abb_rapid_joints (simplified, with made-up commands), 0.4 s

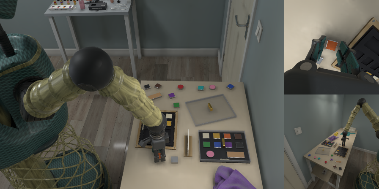R joints 157 41 -22 130 -69 -26 47, 464 -497 28, -1 1 -100, 34 94 0, 44. Torso joints 578. Base. Camera 133 -1164 1136, 28 66 -69, 88 -47 -9
MoveAbsJ [156.9,41.0,-21.8,130.1,-68.8,-26.3,47.3], v10, fine, tool0;
g_MoveTo 44.5;
Set_torso [578.4];
Set_base [0.0,0.0,0.0];

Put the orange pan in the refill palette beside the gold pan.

MoveAbsJ [156.0,40.8,-21.7,130.1,-69.3,-25.5,47.7], v20, fine, tool0;
Set_base [0.1,0.0,0.0];
